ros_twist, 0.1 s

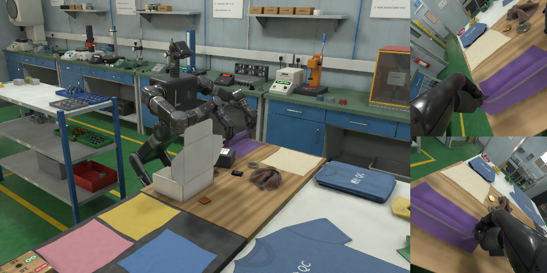R 441 29 914, 0 0 -100, 100 3 0, 0, tips 16 49 120, 23 56 126, 3 55 125, -13 50 122, -28 51 109. L 436 250 915, 0 0 -100, -100 -2 0, 0, tips 12 -43 124, 21 -48 125, 1 -51 125, -13 -47 122, -28 -49 109. Base. Camera 1577 -1503 1659, -61 70 -36, 75 66 1

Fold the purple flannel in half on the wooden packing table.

right_twist: {linear: {x: 0.054, y: 0.004, z: -0.031}, angular: {x: 0.00, y: 0.00, z: 0.00}}
right_gripper: {position: 0.000}
right_thumb: {thumb_x: 0.000, thumb_y: 0.000, thumb_z: 0.000}
right_index: {index_x: 0.000, index_y: 0.000, index_z: 0.000}
right_middle: {middle_x: 0.000, middle_y: 0.000, middle_z: 0.000}
right_ring: {ring_x: 0.000, ring_y: 0.000, ring_z: 0.000}
right_little: {little_x: 0.000, little_y: 0.000, little_z: 0.000}
left_twist: {linear: {x: 0.053, y: 0.001, z: -0.032}, angular: {x: 0.00, y: 0.00, z: 0.00}}
left_gripper: {position: 0.000}
left_thumb: {thumb_x: 0.000, thumb_y: 0.000, thumb_z: 0.000}
left_index: {index_x: 0.000, index_y: 0.000, index_z: 0.000}
left_middle: {middle_x: 0.000, middle_y: 0.000, middle_z: 0.000}
left_ring: {ring_x: 0.000, ring_y: 0.000, ring_z: 0.000}
left_little: {little_x: 0.000, little_y: 0.000, little_z: 0.000}
cmd_vel: {linear: {x: 0.000, y: 0.000}, angular: {z: 0.00}}
